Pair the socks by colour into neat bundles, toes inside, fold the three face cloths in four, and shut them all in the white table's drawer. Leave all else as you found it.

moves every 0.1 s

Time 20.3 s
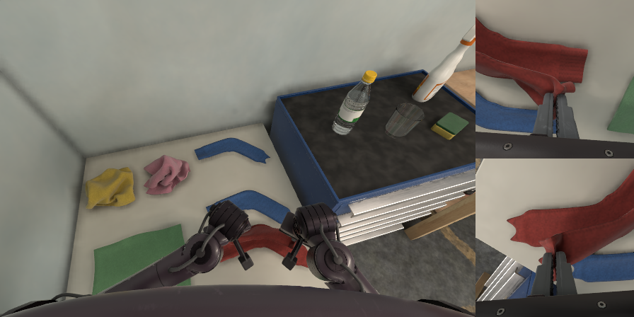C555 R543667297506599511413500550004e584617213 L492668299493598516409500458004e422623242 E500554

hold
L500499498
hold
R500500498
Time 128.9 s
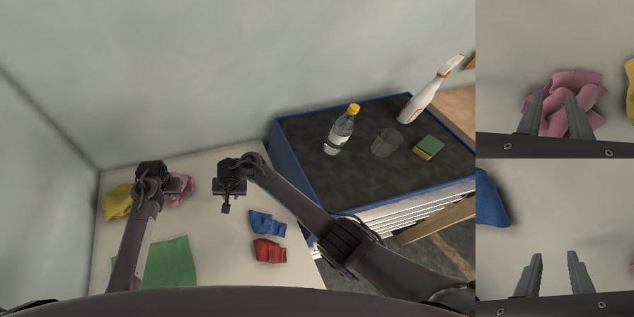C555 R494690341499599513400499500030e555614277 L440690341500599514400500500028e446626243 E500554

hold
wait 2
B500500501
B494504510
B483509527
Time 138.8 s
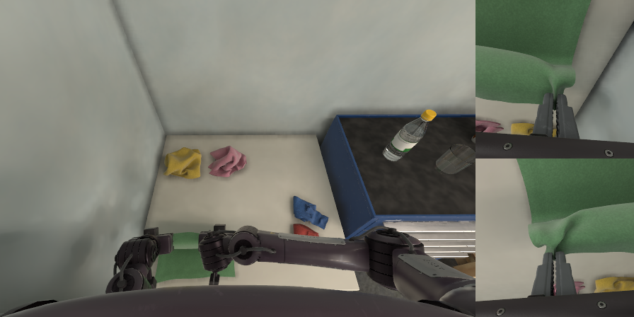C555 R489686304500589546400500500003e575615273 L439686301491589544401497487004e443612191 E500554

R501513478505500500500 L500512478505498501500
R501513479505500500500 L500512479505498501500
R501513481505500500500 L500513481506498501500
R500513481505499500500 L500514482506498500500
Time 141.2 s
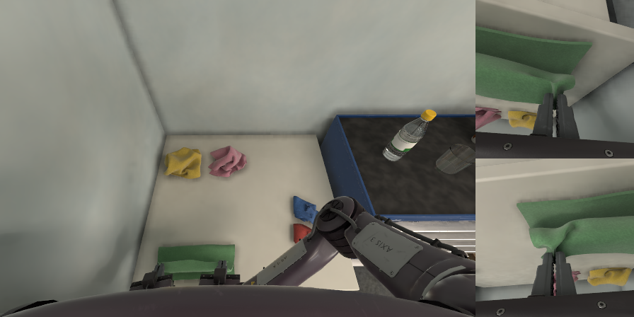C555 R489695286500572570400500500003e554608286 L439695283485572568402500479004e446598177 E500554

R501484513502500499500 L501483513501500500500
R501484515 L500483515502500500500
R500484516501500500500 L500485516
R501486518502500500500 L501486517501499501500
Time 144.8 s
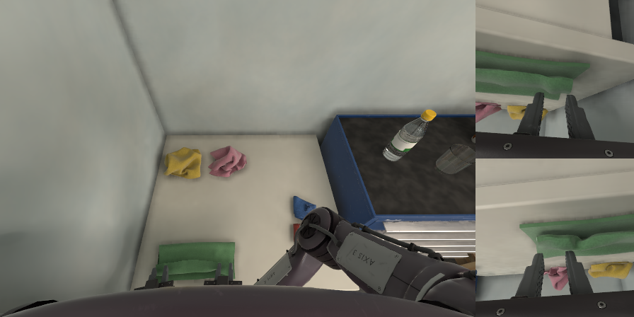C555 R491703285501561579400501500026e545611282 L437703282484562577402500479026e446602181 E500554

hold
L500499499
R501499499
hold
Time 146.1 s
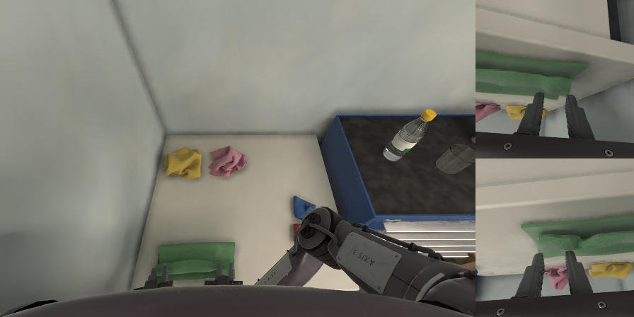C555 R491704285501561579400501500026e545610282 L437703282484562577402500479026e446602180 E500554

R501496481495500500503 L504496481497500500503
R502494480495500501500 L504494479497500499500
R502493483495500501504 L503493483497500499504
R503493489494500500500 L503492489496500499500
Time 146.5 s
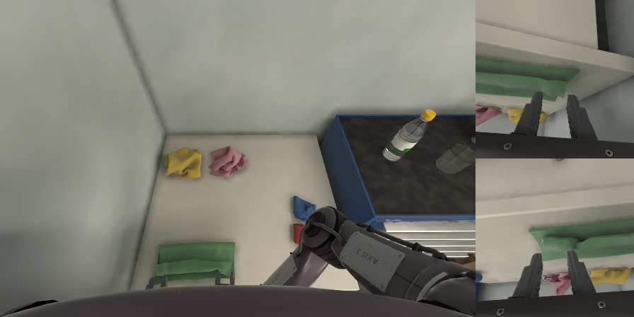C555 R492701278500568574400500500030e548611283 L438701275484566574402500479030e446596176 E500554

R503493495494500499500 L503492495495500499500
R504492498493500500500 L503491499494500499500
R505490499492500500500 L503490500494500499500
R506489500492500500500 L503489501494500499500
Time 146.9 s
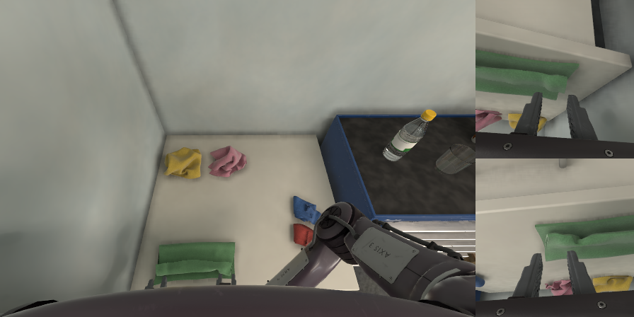C555 R493698276501575566400501500030e556610284 L439697273486572568402500479030e446593174 E500554

R507488501492500500500 L503488502494500499500
R508486503492500500500 L502486503494500499500
R508486506492500501500 L502485506494500499500
R509485509493500500500 L501484509493500499500
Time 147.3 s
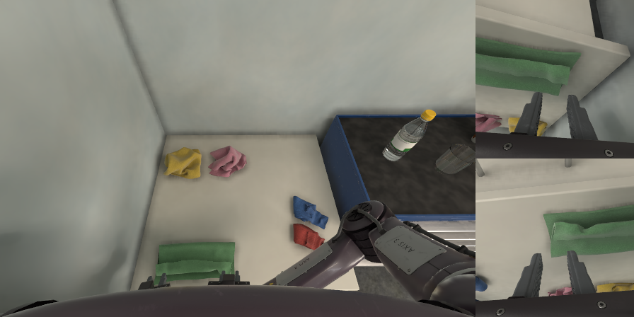C555 R496692278500583556400501500030e569609284 L440692275487578561402500479030e445591173 E500554

R509485510493500500500 L501485511494500499500
R506490507 L501491507497500499500
L501496502
hold
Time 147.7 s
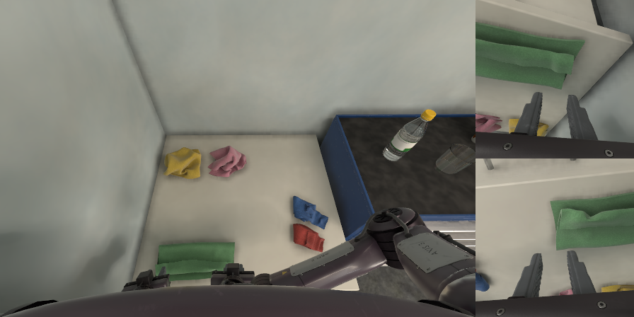C555 R498688281500587550400501500030e577609281 L440687278488582556402500479030e445592173 E500554

hold
hold
hold
R498504499496500500500 L500505499495501500500
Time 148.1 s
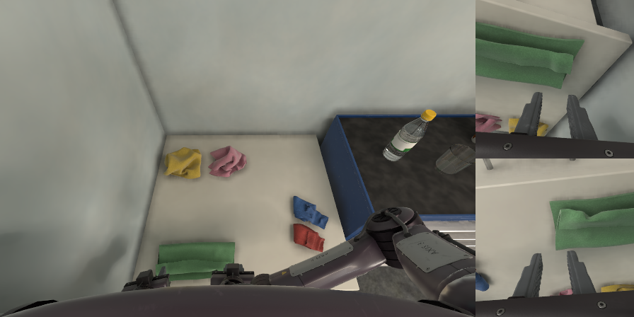C555 R498688281500586550400501500030e578609282 L440687278488582556402500479030e445592173 E500554

R496509498492500500500 L499509498490503499500
R496511497490500500500 L499510498489505499500
R495510498490500500500 L498510498489505499500
R495510498491500500500 L498511498488504499500
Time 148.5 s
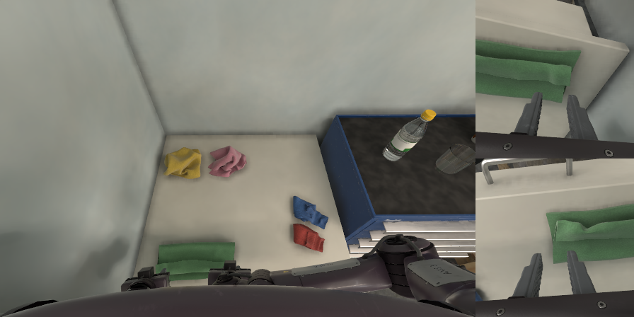C555 R496692281501593538400501500030e581616268 L439692278492590543401498485030e442597176 E500554

R496510498491500500500 L499510498488504498500
R496510498491500501500 L499509498489505499500
R495510498491500501500 L499510497489505499500
R495510498491500500500 L499510497489504499500
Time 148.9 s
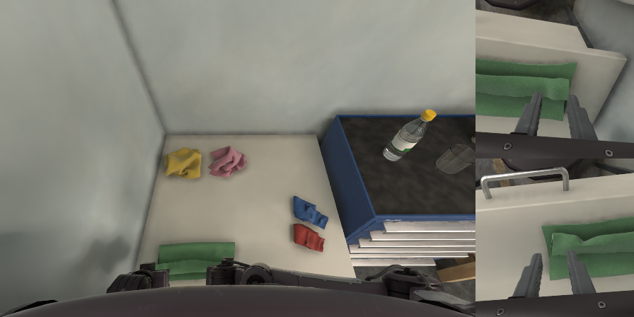C555 R494697280500597524400501500030e580621254 L439697277497596527400499493030e440603182 E500554

R495509497491500500500 L499509498489504499500
R496509497491501500500 L499509498488504499500
R496508498492501500500 L499508498489504499500
R498505498495500500500 L500505498494503499500
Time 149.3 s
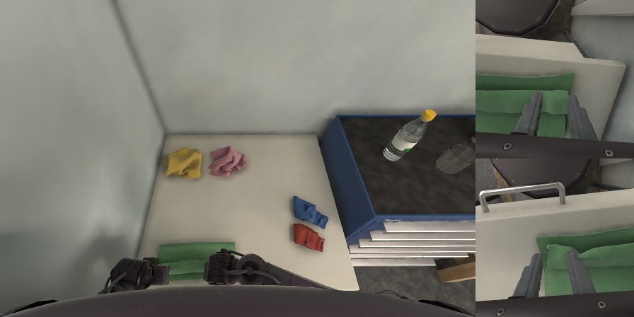C555 R492701279501599510400501500030e573625244 L438701277499599510400499499030e442609188 E500554

hold
hold
hold
R501506498 L501506499
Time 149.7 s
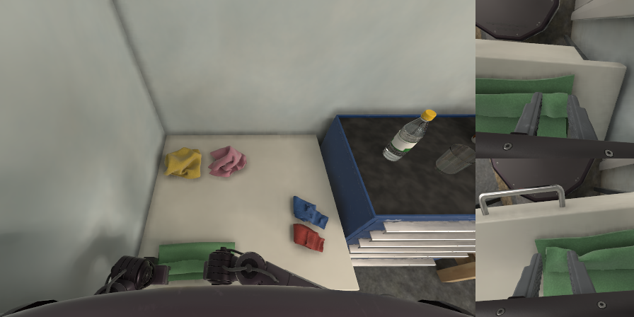C555 R492701279501600509400501500030e572625243 L438701276500600509400500500030e442610189 E500554

R502513497 L500512498
R502515497 L500514498
R502514496 L500514498500500500500
R502514495 L500514497
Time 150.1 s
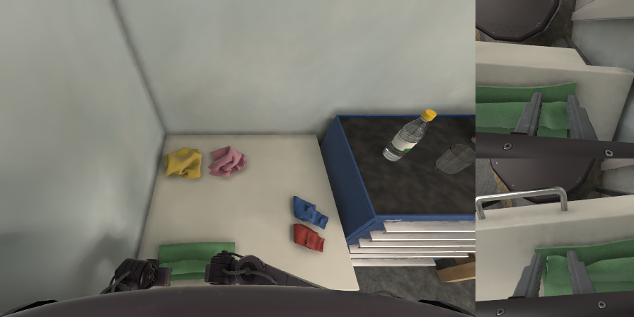C555 R492708278501600509400501500030e572625245 L438707276500600509400500500030e441611191 E500554

R502513496 L500513496
R501508497 L500508498
hold
L500500499500500500497
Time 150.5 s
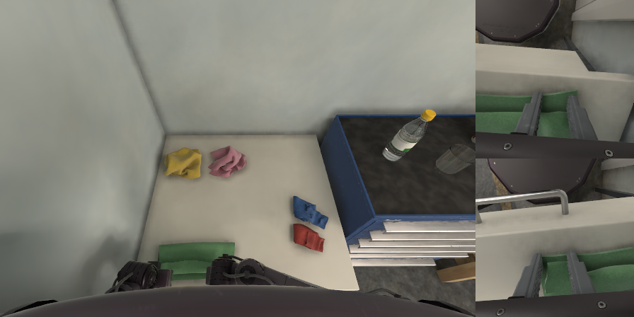C555 R492711277500600509400500500030e572625246 L438711275500600509400500500030e441612192 E500554

hold
hold
L500500499500500500496
hold
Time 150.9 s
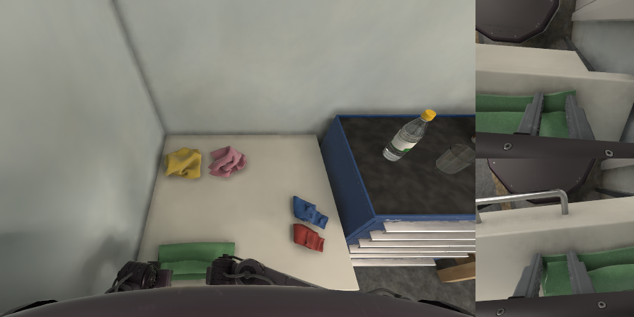C555 R492711277500600510400500500030e572625246 L438711275500600509400500500026e441612192 E500554

L500500499500500500503
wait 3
L500501499
hold
L501501499
hold
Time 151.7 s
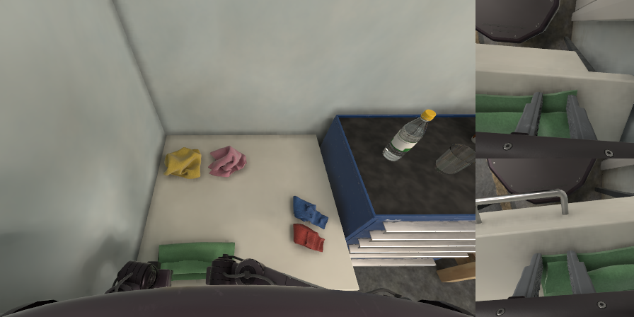C555 R492711277500600510400500500030e572625246 L438711275500600509400500500029e441612192 E500554

L500502499
R501501498
L500501499
R501502498499500500492 L501501499500500500493
R500502498 L502501499
R499502498500500499490 L503501499500500500490
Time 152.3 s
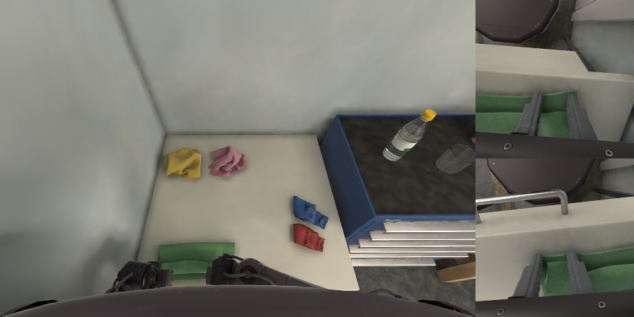C555 R492711277500600509400500500029e572625245 L438711275500600509400500500029e440612192 E500554

R498502498 L504502499
R499502499499500499491 L504501499
R498502499 L505501499
R499502499500500500497 L504502499500500500490
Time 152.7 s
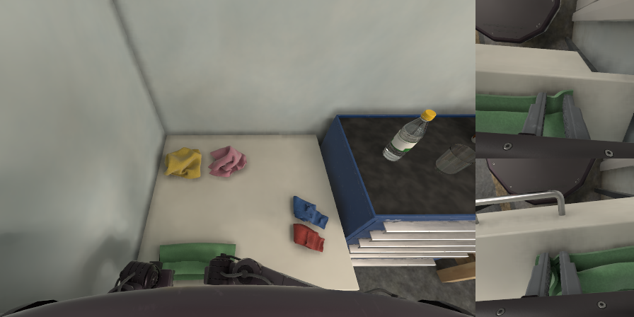C555 R491711277501600509400501500011e571625246 L439711275500600509400500500019e440612192 E500554

R499502499500500500500 L504502500500500500490
R500502499499500499497 L503502499500500500493
R499502499
R501503499500500499506 L500501499
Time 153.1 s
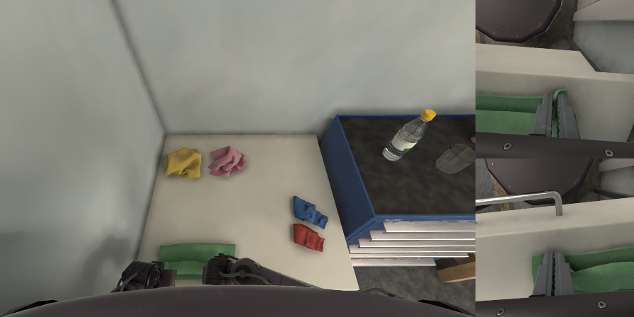C555 R490711277500600509400500500001e569625246 L441711275500600509400500500005e440612192 E500554

R502502499500500500500
L500502499
R502502499500500500495 L500502499500500500490
hold
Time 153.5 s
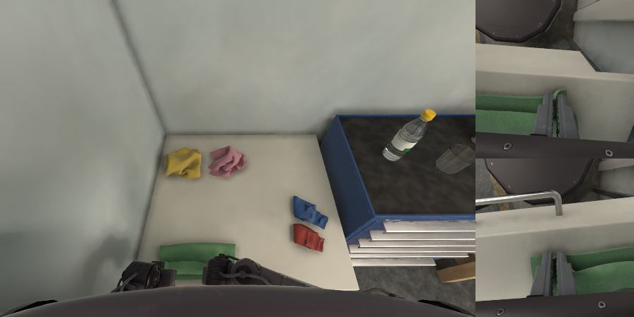C555 R490711277500600509400500500004e570625246 L441711275500600509400500500004e440612192 E500554

hold
hold
L500501499
R502503499
L500502499
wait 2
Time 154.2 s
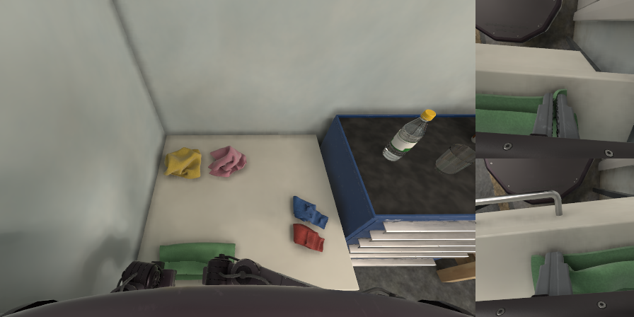C555 R490711277500600509400500500000e570625246 L441711276500600509400500500004e440612192 E500554

hold
R505500498496500499500
R509499497492500499500
R508500498493500499500
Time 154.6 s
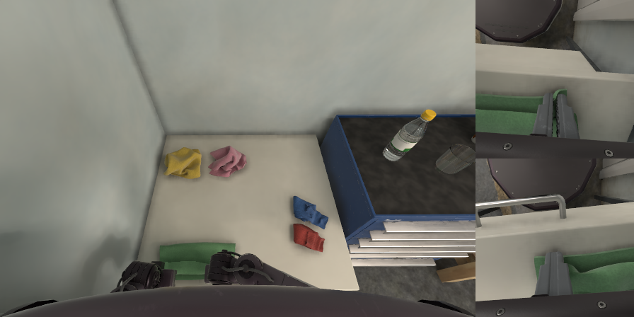C555 R492711277501600502400501500000e569626243 L441711275500600509400500500004e440612192 E500554

R504500501495500500500
R502499505
R501500508
R500500509
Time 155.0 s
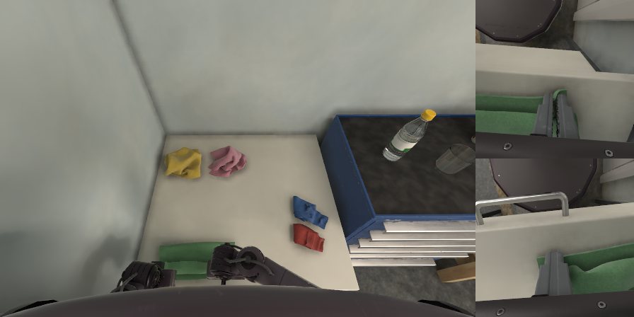C555 R492711279500600499400500500000e567626241 L441711275500600509400500500004e440612192 E500554

R500500509500500500511
R501499505
R501499500500500500529
R501498494
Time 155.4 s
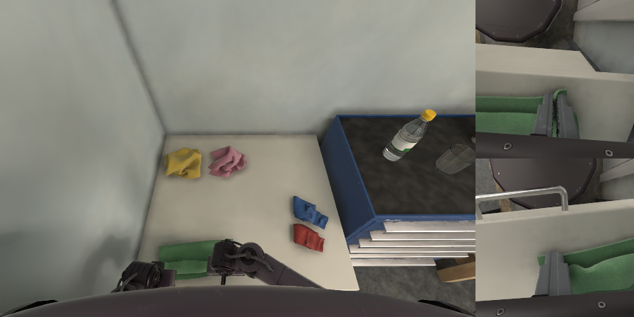C555 R493711281500600499400500500004e566626241 L441711275500600509400500500004e440612192 E500554

R501497491
hold
R500499497
hold
hold
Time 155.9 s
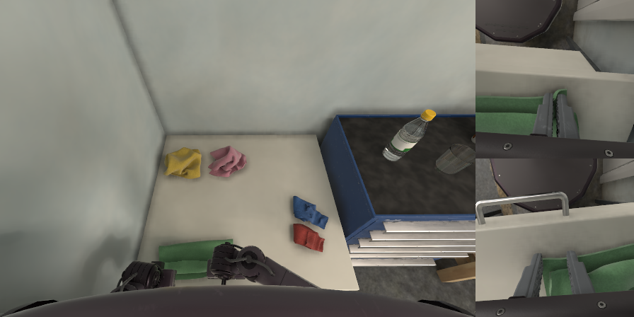C555 R493710279500600499400500500029e567626240 L441711275500600509400500500004e440612192 E500554

hold
hold
hold
R499500500
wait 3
R499499501499500500503
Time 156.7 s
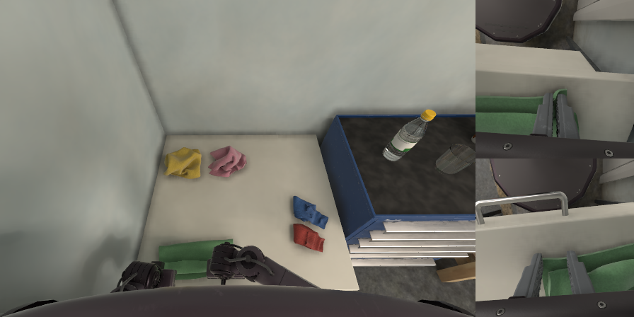C555 R493710279500600499400500500029e567626240 L441711275500600509400500500004e440612192 E500554

R497499502498500500507
R497500503497500500500
R497500503497500500500
R498500501498500500500
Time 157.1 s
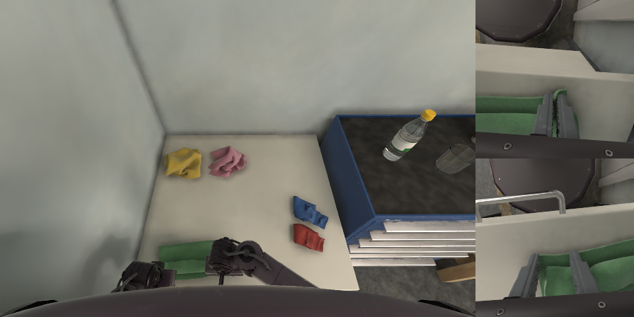C555 R491710280500600495400500500036e563626240 L441711275500600509400500500004e440612192 E500554

hold
hold
hold
hold
R501503499
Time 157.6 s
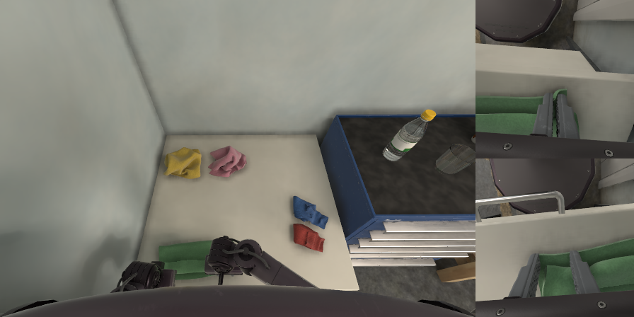C555 R491710281500600494400500500036e562626240 L441711275500600509400500500004e440612192 E500554

R501506499
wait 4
R500502499
hold
hold
R500503499
hold
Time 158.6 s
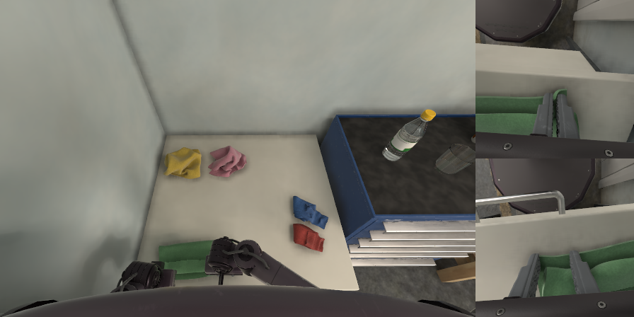C555 R491711281500600495400500500036e562626241 L441711276500600509400500500004e440612192 E500554

hold
R501502499
R500502499500500500491
R499502499
R498502499500500499490
R496503499
R497503499499500500490
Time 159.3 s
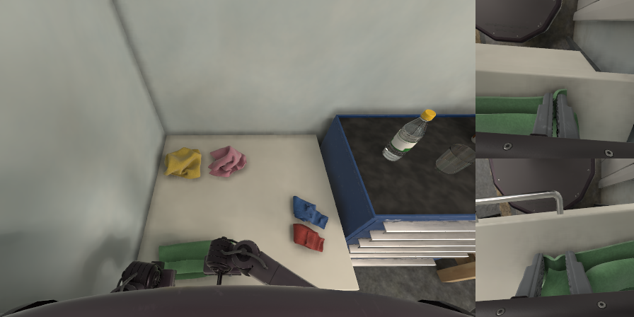C555 R490711281501600495400501500026e561626241 L441711275500600509400500500004e440612192 E500554

R498502499
R499503499500500499493
R498503499
R498503499500500500496
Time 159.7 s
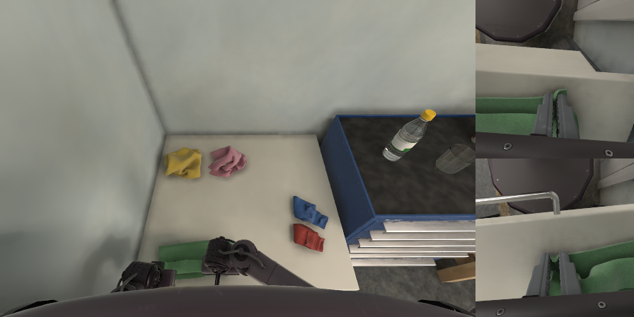C555 R489711281501600494400501499010e560626242 L441711275500600509400500500004e440612192 E500554

R497503499
hold
R499502499
hold
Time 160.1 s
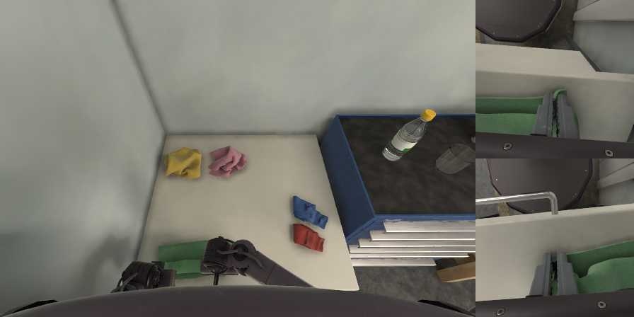C555 R488711281500600494400500499006e560626242 L441711275500600509400500500004e440612192 E500554

R500503499500500500490
hold
hold
hold
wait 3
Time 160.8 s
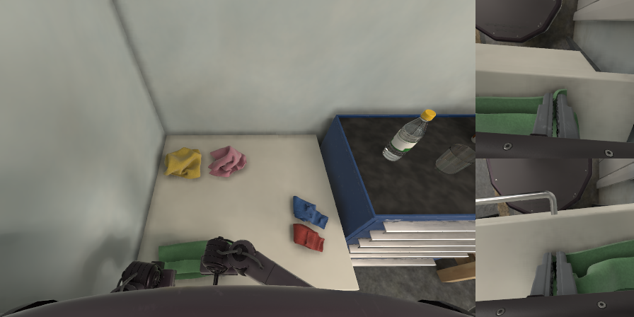C555 R487711281500600495400500500004e560626242 L441711276500600509400500500004e440612192 E500554

R501494500502500500500 L500493502
R501485502504500500500 L500485504501499500500
R501481504505500500500 L500481506502499500500
R502480504505501500500 L501480507502500500500
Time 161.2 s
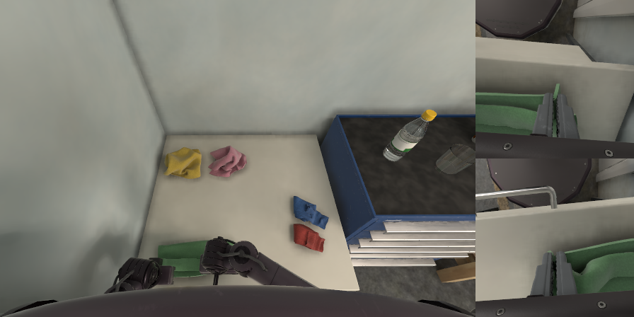C555 R488705282500600500400500500004e563626241 L441705277500599511400500499004e441611190 E500554

R501481504505500500500 L501481508502500500500
R501482505505500500500 L500482508502500500500
R501482507504500500500 L500482509
R502483507504500500500 L501483511502500500500
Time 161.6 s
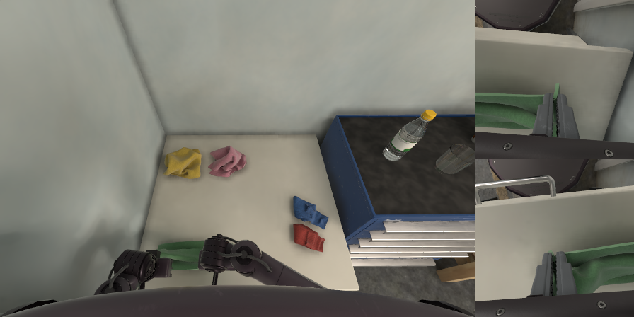C555 R488697285500600507400500500004e567626242 L441697282500599513400500499004e442611190 E500554

R502484508504500500500 L502483511
R502484509504500500500 L502483511501500500500
R502484510504500499500 L502484513502500500500
R502484511504500499500 L502485513
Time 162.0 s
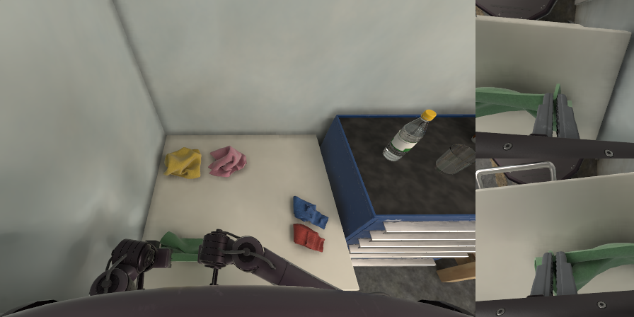C555 R489690289501599513400501500004e569625244 L441690287500599515400500499004e443612192 E500554

R502485512503500500500 L501484514501500500500
R502486511503500500500 L501486514501500500500
R501491506 L502492509
L501497502
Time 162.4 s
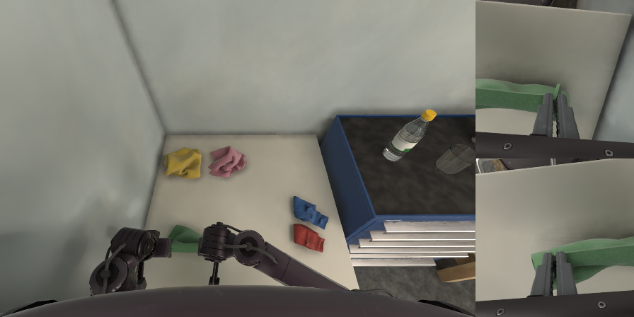C555 R489685293500599516400500500004e569625245 L442685292500599516400500499004e445614195 E500554

R500500499501500500500
hold
hold
hold
hold
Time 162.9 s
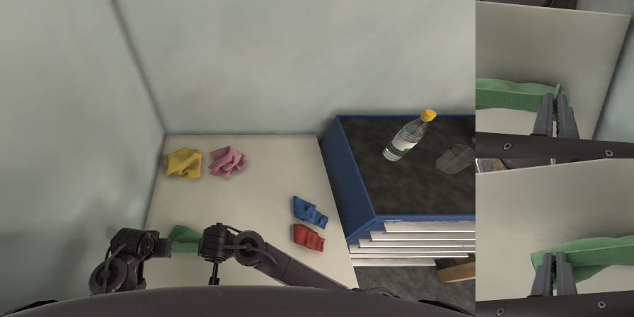C555 R489685293500599517400500500004e570625246 L441685292500599516400500499004e445614195 E500554

R501492505 L501492506501500500500
R502484511501500500500 L502484512502500500500
R502481513 L502481514
R502481514502500500500 L502481514501500500500
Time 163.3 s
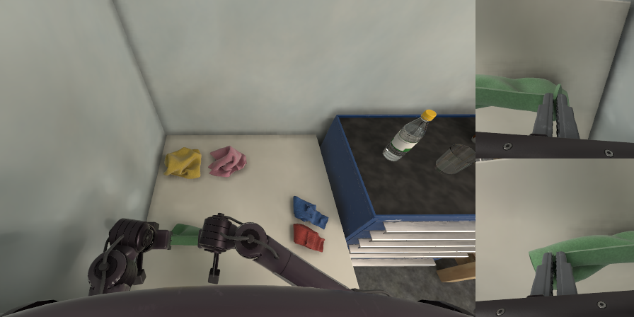C555 R489679298500598518400500500004e568625245 L442679297500598518400500499004e446616197 E500554

R502481514 L502482514502500500500
R502482513502501500500 L502481514
R502482512 L502481514501500500500
R502481513502500500500 L501482514501500500500
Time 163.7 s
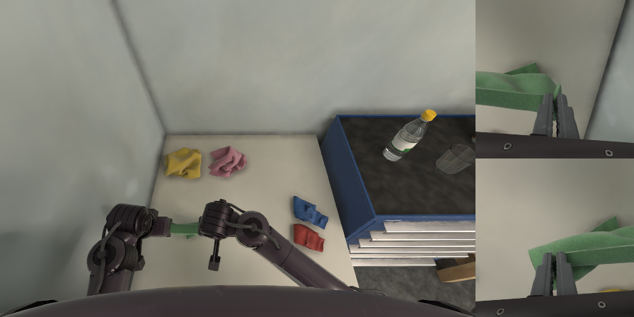C555 R490671304500598520400500500004e565626245 L442671304500598520400500499004e448618202 E500554

R501482513 L501482514502500500500
R502483512502500499500 L502482512
R501489507 L501489507
hold
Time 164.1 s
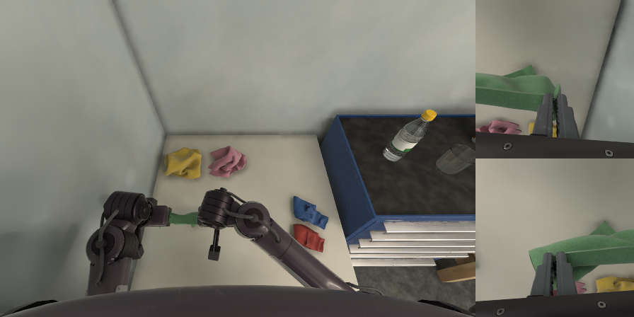C555 R490665308501598522400501500004e562626246 L443665308500598521400500499004e450621207 E500554

hold
hold
L501499499
hold
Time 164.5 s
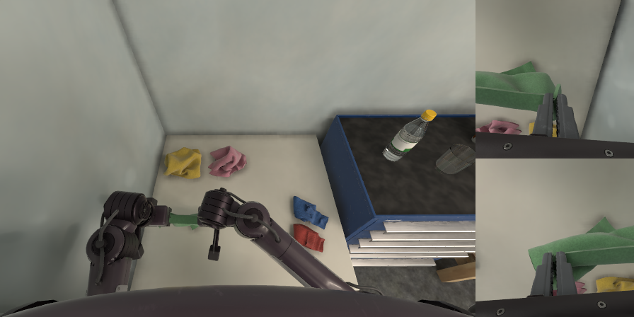C555 R490666309501597522400501500004e562626246 L443665308500598522400500499004e450621207 E500554

hold
B500497500
R501499499 B500486500
B500473500
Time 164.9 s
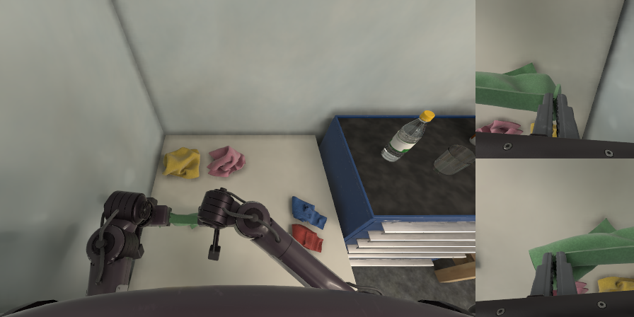C555 R491665309501597522400501500004e564626246 L444666308501598521400501499004e451621207 E500554

R506499499500500501500 L506498498501500501500 B500467500
B500471500
L501499499 B500484500
hold
